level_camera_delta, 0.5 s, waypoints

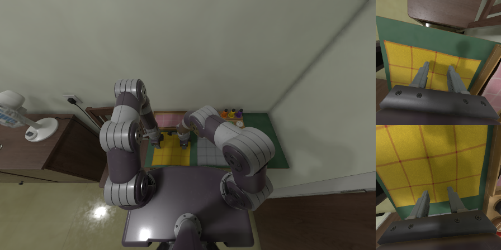R -23 816 353, 0 100 1, 1 -1 100, 45. L -199 813 356, -1 100 -1, 0 1 100, 45. Base. Head 0 58. Camera 850, 0 85 53, 100 0 0

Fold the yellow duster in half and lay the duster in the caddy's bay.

R503515488499499501500 L501515489500501500500 B500500500
